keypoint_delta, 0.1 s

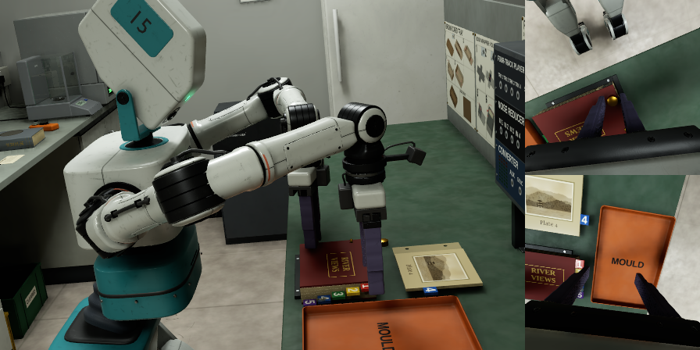R 130 506 1038, 1 100 0, -5 0 -100, 96. L 45 555 1328, 0 100 -1, 30 1 95, 31. Camera 608, -3 29 96, 99 11 0

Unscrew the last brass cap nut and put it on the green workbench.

R500500500 L499500500524500486479500514
